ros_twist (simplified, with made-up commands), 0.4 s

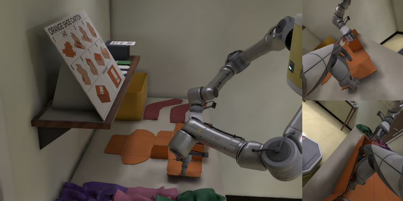R 459 -181 17, 2 2 -100, 9 100 2, 97, tips 9 -6 134, 25 109 136, 6 105 135, -11 109 131. L 541 80 51, -2 -22 -97, 11 97 -22, 41, tips 12 -10 130, 17 -89 129, 6 -47 80, -11 -43 71. Base. Camera 673 1338 803, 0 -94 -35, -100 -1 1

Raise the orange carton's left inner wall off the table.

right_twist: {linear: {x: -0.001, y: 0.000, z: 0.001}, angular: {x: 0.00, y: 0.00, z: 0.00}}
right_gripper: {position: 0.080}
right_thumb: {thumb_x: 0.000, thumb_y: -0.003, thumb_z: -0.001}
right_index: {index_x: 0.000, index_y: 0.000, index_z: 0.000}
right_middle: {middle_x: 0.001, middle_y: 0.008, middle_z: 0.004}
right_ring: {ring_x: 0.000, ring_y: 0.000, ring_z: 0.000}
left_twist: {linear: {x: -0.010, y: -0.081, z: 0.075}, angular: {x: 0.00, y: 0.00, z: 0.00}}
left_gripper: {position: 0.031}
left_thumb: {thumb_x: 0.002, thumb_y: -0.005, thumb_z: -0.005}
left_index: {index_x: 0.000, index_y: 0.000, index_z: 0.000}
left_middle: {middle_x: 0.000, middle_y: 0.000, middle_z: 0.000}
left_ring: {ring_x: 0.000, ring_y: 0.000, ring_z: 0.000}
cmd_vel: {linear: {x: 0.000, y: 0.000}, angular: {z: 0.000}}
